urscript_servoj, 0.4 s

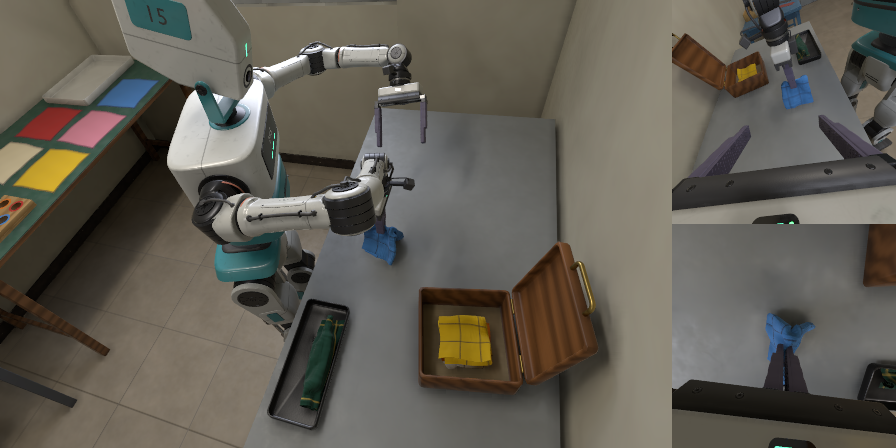R joints 106 18 -122 106 99 -61 102, 400 -67 99, 0 0 -100, -35 -94 0, 3. L joints 70 52 -65 83 124 -80 -87, 493 162 229, -10 -76 -64, -94 29 -20, 126. Torso joints 402. Base. Camera 380 -800 1052, -9 63 -77, 99 -3 -15
servoj([1.8574, 0.3224, -2.1273, 1.8559, 1.7272, -1.0621, 1.7729]) # right
rq_move(248) # right
servoj([1.2138, 0.9137, -1.1300, 1.4483, 2.1576, -1.3948, -1.5157]) # left
rq_move(3) # left
set_torso([0.402])
set_base([0.000, 0.000, 0.0000])

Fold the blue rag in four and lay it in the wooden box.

servoj([1.9193, 0.3792, -2.0692, 1.8432, 1.8095, -1.1502, 1.6837]) # right
rq_move(255) # right
servoj([1.2122, 0.9133, -1.1305, 1.4480, 2.1567, -1.3939, -1.5165]) # left
set_base([0.000, 0.000, 0.0001])
